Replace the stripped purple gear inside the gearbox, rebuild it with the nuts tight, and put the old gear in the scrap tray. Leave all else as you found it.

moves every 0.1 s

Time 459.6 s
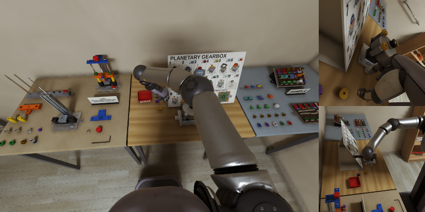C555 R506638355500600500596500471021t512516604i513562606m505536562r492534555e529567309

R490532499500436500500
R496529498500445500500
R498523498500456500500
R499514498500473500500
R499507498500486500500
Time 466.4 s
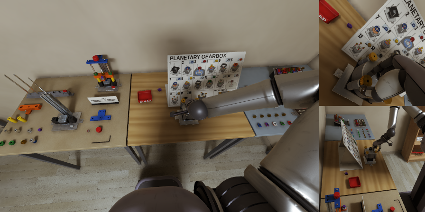C555 R536632331500600500513500599012t512522604i513555605m505537555r492536549e584537286

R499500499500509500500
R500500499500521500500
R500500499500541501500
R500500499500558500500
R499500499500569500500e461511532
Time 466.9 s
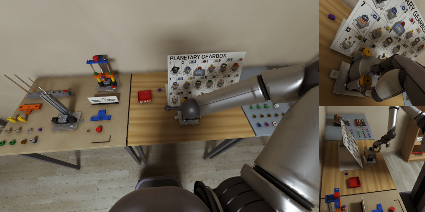C555 R536632332499600500550500587012t512522604i513555605m505537555r492536549e577537292

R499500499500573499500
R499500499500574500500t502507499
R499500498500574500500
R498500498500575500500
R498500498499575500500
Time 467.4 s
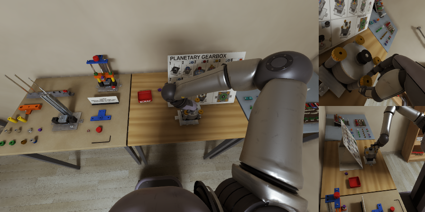C555 R536632332500600501600500499012t512521604i513554605m505537555r492536549e565544302

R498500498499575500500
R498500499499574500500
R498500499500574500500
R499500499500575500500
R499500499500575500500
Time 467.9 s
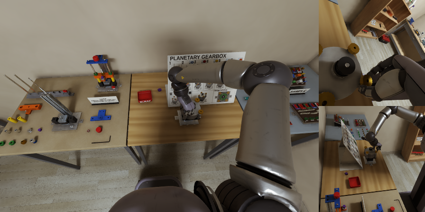C555 R536632331500600500555500417012t513522604i513555605m505537555r492536549e565552304

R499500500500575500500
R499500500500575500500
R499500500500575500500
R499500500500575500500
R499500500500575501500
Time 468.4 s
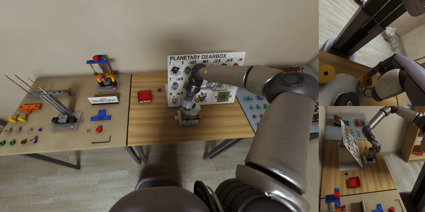C555 R536632331501600500443501418012t513522604i513555605m505537555r492536549e580554297

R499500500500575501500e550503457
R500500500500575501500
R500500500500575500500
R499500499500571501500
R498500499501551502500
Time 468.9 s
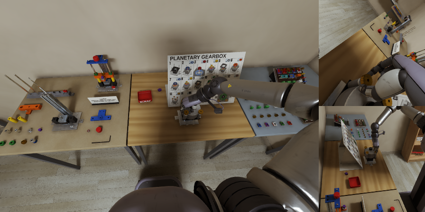C555 R536632332502600499400502500011t513523604i513556605m505537555r492536549e596552281

R498499499501528502500
hold
R499500500t502504499i500493498
Rt502503500i500495499r500499501
Rm500500501
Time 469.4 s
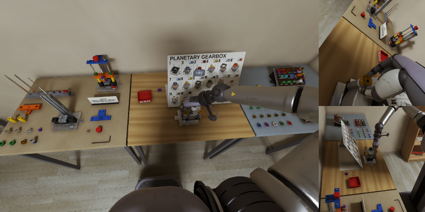C555 R536632331499600500406500535012t513522604i513555605m505537555r492536549e597548277

Rt501504499r500499502
R499500499500499500500t500503499i500496499r500500501
R499500499500494500500t500501500i500498500r500501500
R499499500500486500500t500499500i500501500m500500499
R500497500500466499500t500498500i500502500r500500499
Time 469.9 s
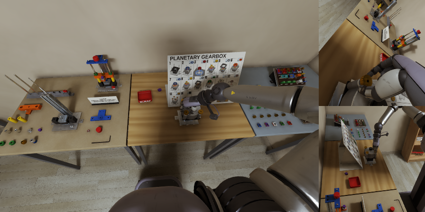C555 R536632331500600500403500525014t513521605i513557606m505537556r492536550e598550278

R500495500500446499500t500496500i500503500
R499494499500432500500t500497500
R498493499500426501500
R498494499500424501500
R498496499499424501500i500501500m500500501r500500501
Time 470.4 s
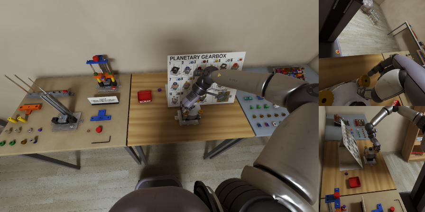C555 R536630331500600501425501434018t513518605i513559606m505537555r492535549e588555291

R498498499499424500500m500500504r500499503
R498499499499424500500m500500505r500499504
R499499499500424500500t500501500m500500505r500499504
R499499499500424499500m500500502r500499503
R500498499500424499500m500500502r500500502
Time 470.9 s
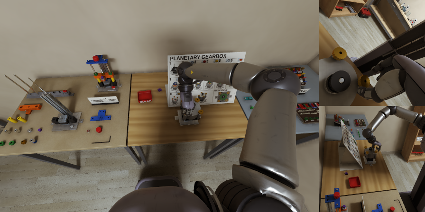C555 R536630331500600501525501403018t513518605i513561606m505537560r492534554e571555302

R499498499500424499500
R499498499499424499500r500500501
R499499499500424499500m500500501
R499499500500424499500m500500501
R499499499500424500500
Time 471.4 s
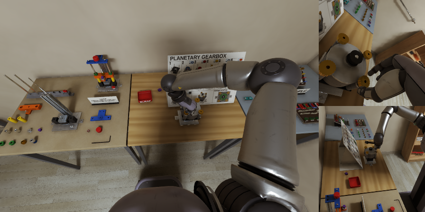C555 R536630331500600500598500478017t513519605i513561606m505537562r492534555e566548303

R499499499500424500500
R499499499500424500500
R499501499500424499500
R498502499500424499500
R498504499500424499500e546498466
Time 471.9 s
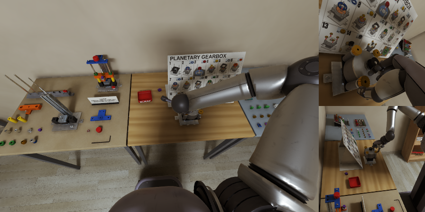C555 R536631332500600500564501577017t513519605i513561606m505537562r492534555e576542295

R498505498500428500500
R498504498501448500500
hold
hold
hold
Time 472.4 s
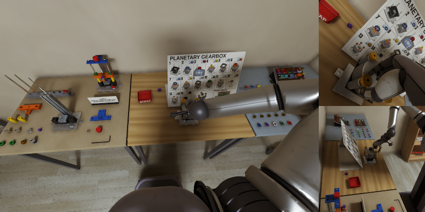C555 R536632331500600500513500599017t513519605i513561606m505537562r492534555e589542285

hold
R500499500500500500500
hold
hold
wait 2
Rt499504500i500494500
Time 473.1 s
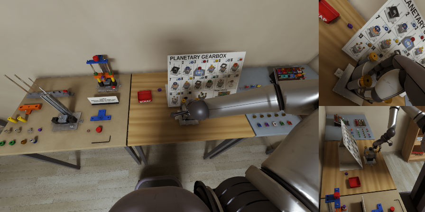C555 R536632331500600500512500599017t513519605i513561606m505537562r492534555e589542285

Rt499505500
Ri500493500
Rt500505500i500498500
R499500499t501504499i501494498
Rt501508498i502490497m500500498r500500498
R499500499500504500500t501510497i502487496m500500497
R499500500500525500500r500500497
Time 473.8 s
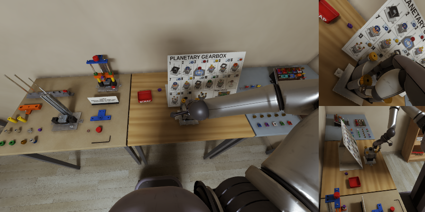C555 R536632331500600500513500599011t513523605i513556606m505537561r492534554e589542285

R499500500500549500500m500500497
R499500500500567500500m500500497r500500498
R499499499500574499500i501489497r500500498
R499499499500576499500
R499499498500577499500t503511498i501491498m500500498r500500498e467518525
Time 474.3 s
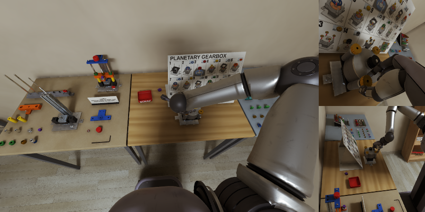C555 R536632332500600500584500554011t511521604i513554605m505537557r492534551e573544298

R498499498500578500500
R498500498500578500500m500500498r500500498
R498500498500578500500
R498500499500577500500t503511497i501490497m500500498r500501498
R498500499500577500500
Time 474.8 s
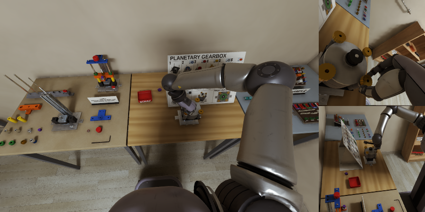C555 R536632331500600501585500447011t512522605i513555606m505537554r492534548e566552304

R499500499499577500500
R499500499499578500500
R499499499500578500500m500501499r500501499
R499499499500578500500
R499499500500578500500
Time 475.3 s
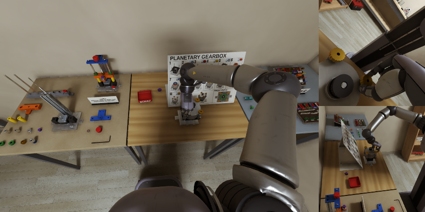C555 R536632331500600501489501401011t512522604i513555605m505538553r492535547e574557301

R499499500500578500500
R499499500500578500500
R499499499500578501500
R499499499500577501500
R500500499500576501500
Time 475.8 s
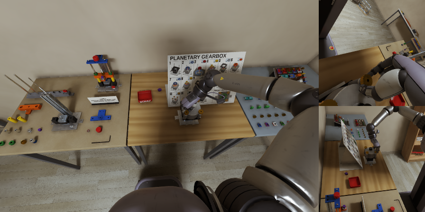C555 R536632331501600500410501457011t513523604i513555606m505538552r492536547e593556287

R499499499500572501500
R498499499501553502500
R498499499501529502500
hold
hold
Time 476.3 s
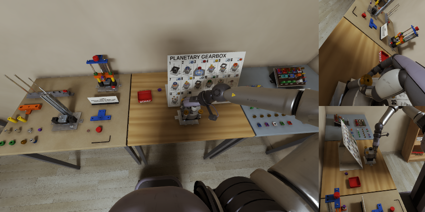C555 R536632331500600500406500534011t513523604i513556606m505538552r492536547e599551277

hold
hold
R499499499500494500500t502505499i501494499
R499499500500486499500t500501500i500499500
R499497500500466499500t500499500i500501500
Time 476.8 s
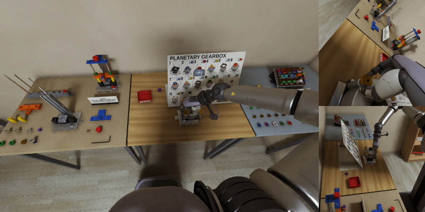C555 R536632331500600500403500525013t513522604i512556606m505538552r492536547e599552277

R499495499500446499500t500498500i500503500
R499493499500432500500t499496500i500503500
R498493499500426501500t499497500
R498494499499424501500t500499500
R498497499499424501500i500501500m500499503r500499502
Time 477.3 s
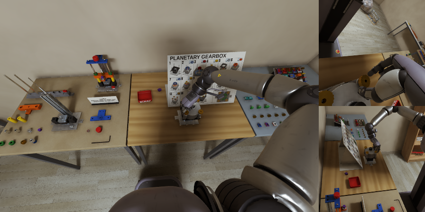C555 R536630331501600501425501434017t512519604i512560606m505538552r492536547e589556290

R498498499499424500500t501500500m500499506r500499504
R499499499499424500500t500499500m500499507r500499504
R499498499499424500500m500499506r500499505
R500499499499424499500m500500502r500499505
R499499499500424499500m500500502
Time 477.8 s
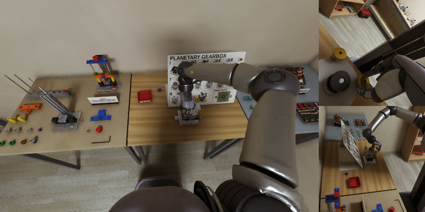C555 R536630331500600500525500403017t513519604i512561606m505536560r492534554e572556302

R499499499500424499500m500500502
R499499499500424500500r500500501
R499498499500424500500
R499498500500424500500
R499498500500424499500
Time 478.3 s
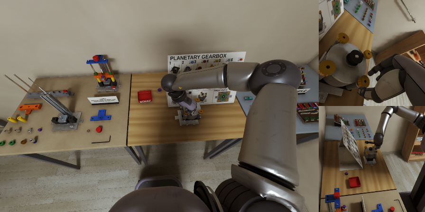C555 R536630331499600500598501478017t513518604i512561606m506536562r492534555e567549303

R499499499500424499500
R499499499500424499500e527486481
R499501499500424499500
R498503499500424500500
R498504499500424500500
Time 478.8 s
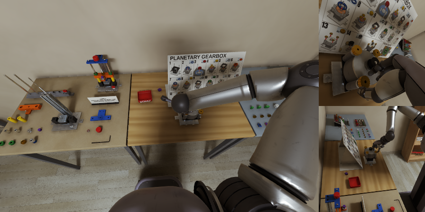C555 R536631332500600499564501577017t513518604i512561606m506536562r492534555e578544295

R498505498500428500500
R498503498501448499500
R498502498501471499500
hold
hold
